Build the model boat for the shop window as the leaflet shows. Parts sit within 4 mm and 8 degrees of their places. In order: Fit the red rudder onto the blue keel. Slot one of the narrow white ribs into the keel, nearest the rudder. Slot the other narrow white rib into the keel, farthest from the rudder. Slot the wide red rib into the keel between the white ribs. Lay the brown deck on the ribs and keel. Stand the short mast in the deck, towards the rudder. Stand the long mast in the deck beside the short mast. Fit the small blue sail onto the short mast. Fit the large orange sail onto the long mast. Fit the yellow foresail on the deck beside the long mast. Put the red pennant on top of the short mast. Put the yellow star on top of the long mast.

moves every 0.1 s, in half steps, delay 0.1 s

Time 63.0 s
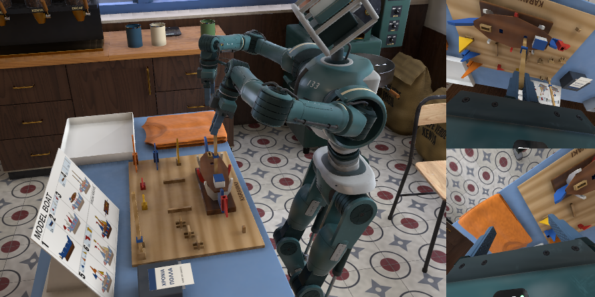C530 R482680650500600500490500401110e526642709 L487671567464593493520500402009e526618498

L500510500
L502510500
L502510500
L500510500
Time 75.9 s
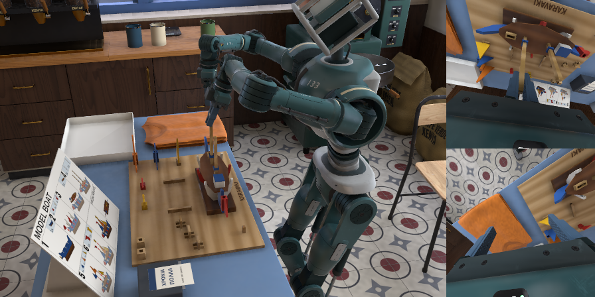C530 R482680650500600500490500401110e526642709 L482674587464593492521500402009e518618518

L502504500500500500523
hold
hold
hold
L500498500
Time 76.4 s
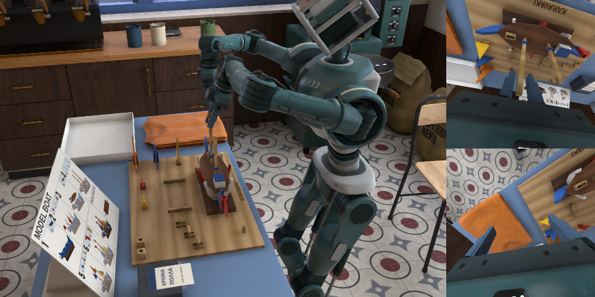C530 R482680650500600500490500401110e526642709 L483674587464593492521500402029e518618518

hold
L500496500
R498500504500508500500 L498486500
R495500510500516500500 L498474500
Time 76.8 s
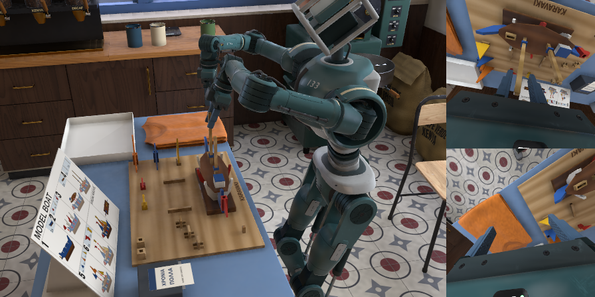C530 R482680650500600500490500401110e526642709 L483674587464593492521500402032e518618518

R493500517500526500500 L500460500
R488500521500532500500 L502448496
R488500521500536500500 L509438483500500498500
R488502521500536500500 L523440464502498494500
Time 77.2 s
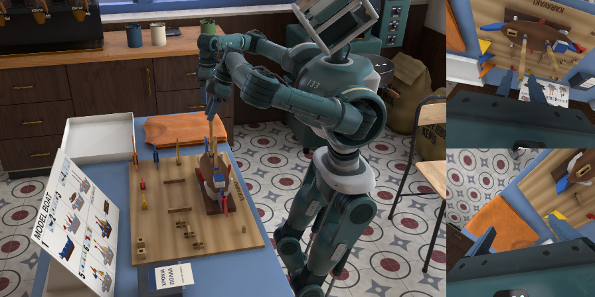C530 R480680654500600500472500404110e527642710 L483665587464593492520500402032e520614518

R488502521500536500500 L541466439503496492500e529480440
R488500521500536500500 L555494420503494488500
R488500521500536500500 L559506413503492488500
R488500523500536500500 L559508413503492488500
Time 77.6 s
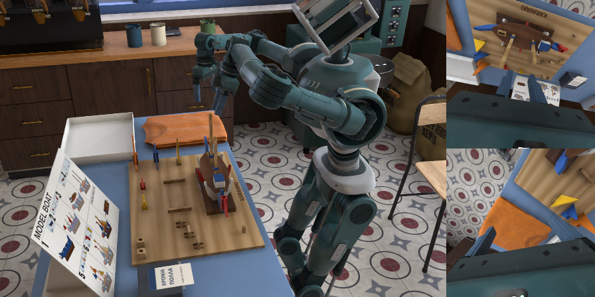C530 R478681658500600500446500416110e529642711 L491657575469595494523501403032e526610505

R488500523500536500500 L561508413503492486500
R488500521500536500500 L561508411503494486500
R488500521500536500500 L561508411503494488500e563520417
R488500523500536500500 L561508411503492488500e571522422
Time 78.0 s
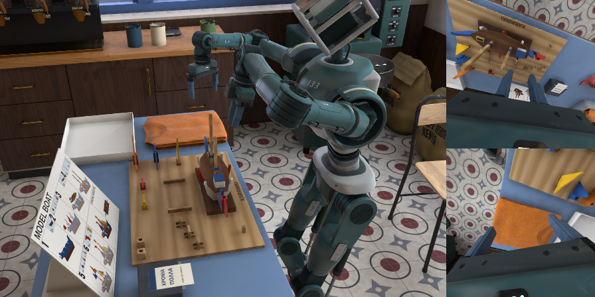C530 R475681663500600500425500434110e530643712 L504659555478597495528501404032e536614486

R488502523500536500500 L563508413503492486500e576530426
R488502523500536500500 L561508413503492486500e582534430
R488500523500536500500 L561508411503492486500
R488500521500536500500 L561506411503494486500
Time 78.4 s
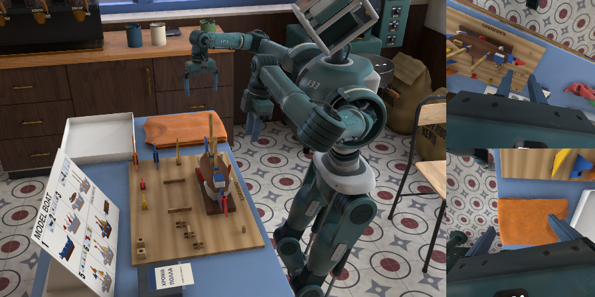C530 R473681668500600500411500454110e531643713 L516660538485599497533502406032e553621469

R488500521500536500500 L561506413503494486500
R488500521500536500500 L559508413501492488500
R488500523500536500500 L555518422501494488500
R488500523500536500500 L545528435501496490500
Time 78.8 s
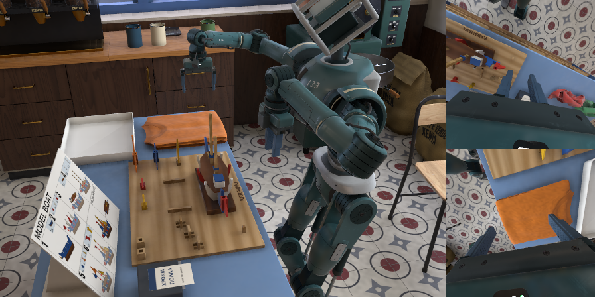C530 R470681673500600500401500485110e531643713 L531662516495600499539501408032e575631458

R488502521500536500500 L527530460500496494500
R488502521500534500500 L511528485
R489502517500526500500 L502518496
R493500511500518500500
